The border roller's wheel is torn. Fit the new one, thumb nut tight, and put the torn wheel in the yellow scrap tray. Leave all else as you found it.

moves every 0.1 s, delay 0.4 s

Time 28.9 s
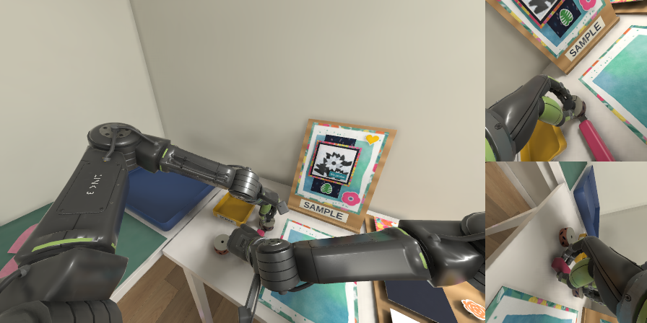C531 R505619320527587542416500554021t516527624i524562625m506562625r490543556l478542551e584553278 L521614345500600499440500420018t515471624i524438626m506439625r490457555l478458551e433540331

L500499499501459501500
L500499499500472501500t502492498i499505499m500504499
L500499499500489501500t500499500i500501500m500501500
L500499499500505501500t500502500i500498500m500498500
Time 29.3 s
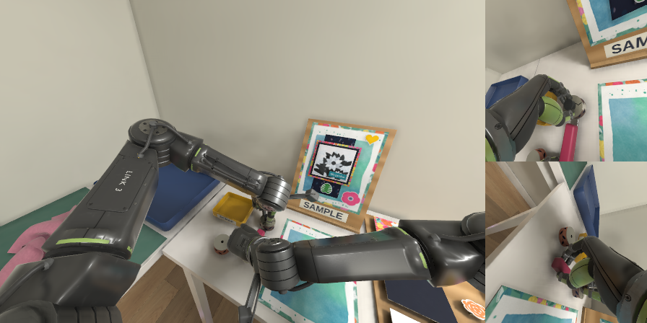C531 R505619321527587542416500554021t516527624i524562625m506562625r490543556l478542551e584553278 L521614345501600499513499401018t515471624i524438626m506439625r490457555l478458551e453538333

L500499499500519501500t500504500i500496500m500496500e488495500
L500499499501531501500t500508500i500490500m500489500r500501502l500501501
L500498499501543500500t500511499i500488499m500485499r500502504l500501503e463496500
Rt502524492m500493498 L500499499500550500500t500506500i500492500m500490500r500503505l500501504
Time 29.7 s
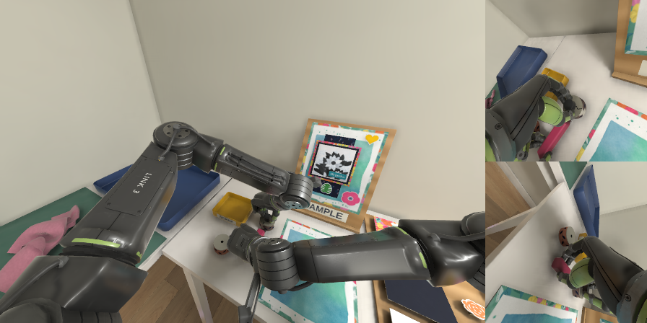C531 R505619321527587542416500554021t516527624i524562625m506562625r490543556l478542551e584553278 L521614345501600500552499415019t515472625i524437626m506438626r490457555l478458551e462540333

L500499499501553500500i500497500m500497500r500501506l501502506e450502496
L500498499501553500500r500501503
L500498498500552500500t500499500r500500502l501500502e457503491
L500499499500547500500r500500502l500500502e469495490
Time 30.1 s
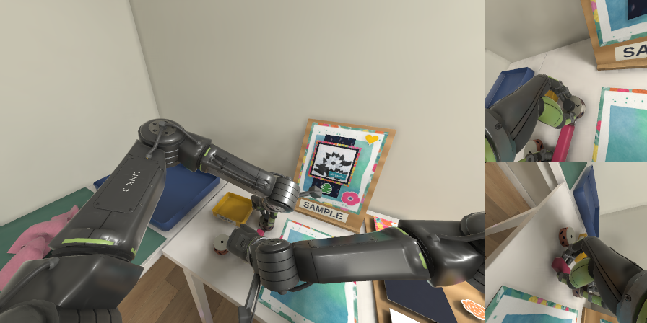C531 R504619321527587542416500554021t516527624i524562625m506562625r490543556l478542551e584553278 L521614345500600500510500400037t515480625i524428626m506428625r490458557l478459552e452539333

L500498500500538499500r500500502
L500497500500531499500r500500502
L500498500501529499500r500500502
L500499500501529500500l501500501e494515502
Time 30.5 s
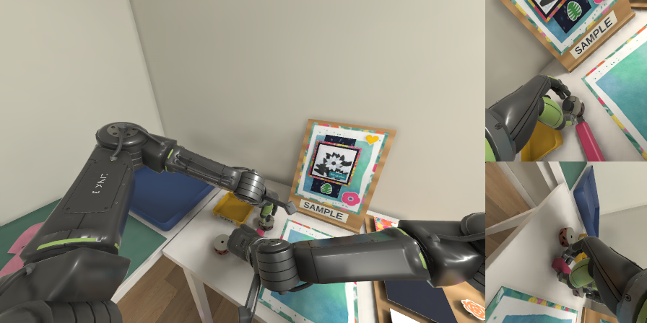C531 R505619321527587542416500554021t515527624i524562625m507563625r490543556l478542551e584553278 L521614345499600500436499424042t515482625i524425626m506425625r490460563l478460557e433540331

L500499500501529500500e495528505
L500499500500530500500e495533505
L500500499500531500500e502534506
L500499498501537500500e509538507
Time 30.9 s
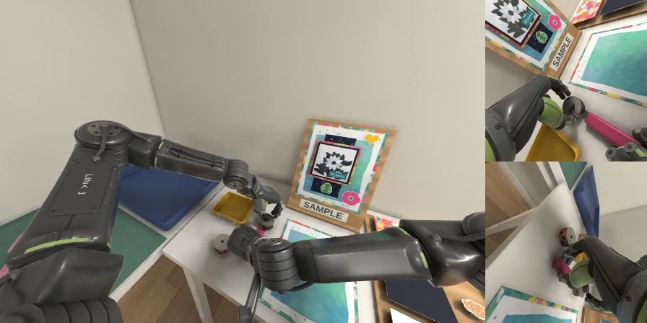C531 R505618321527587542416500554021t515527624i524562625m507563625r490543556l478542551e584553278 L521614345500600500406500466042t515482625i524425626m506425625r490460565l478460559e427539329

L500499498501543500500e520534509
L500500499501548500500
L501498499501552500500
L501498499501554500500
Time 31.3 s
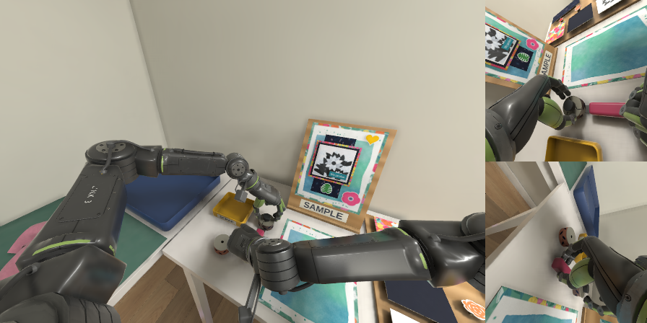C531 R505619321527587542416500554021t515527624i524562625m507563625r490543556l478542551e584553278 L521614345500600500400500504042t515482624i524425626m506425625r490460566l479461560e426552331

L501500499501554501500t500497500i500504500m500502500e554497506
L500499499501553501500t500495500i500507500m500505500
L500498499502553501500t500495500m500505500e550492499
L500499499502548501500t500495500i500507500m500505500
